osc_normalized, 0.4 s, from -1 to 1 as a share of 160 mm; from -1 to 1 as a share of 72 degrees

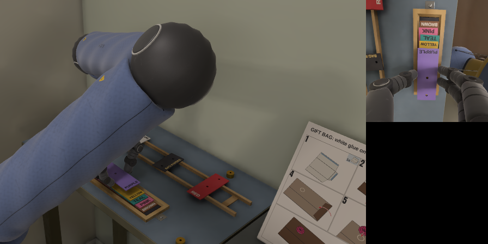R 494 -50 51, 0 0 -100, -97 -24 0, 46, tips 0 -34 177, 15 34 178, -15 35 178. Base. Camera 90 -1007 775, 46 74 -48, 86 -51 4

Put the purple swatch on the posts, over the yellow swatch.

[0.004, 0.000, -0.039, 0.000, 0.000, 0.000, 0.43, 0.000, 0.000, 0.000, 0.000, 0.000, 0.000, 0.000, 0.000, 0.000, 0.000, 0.000, 0.000]
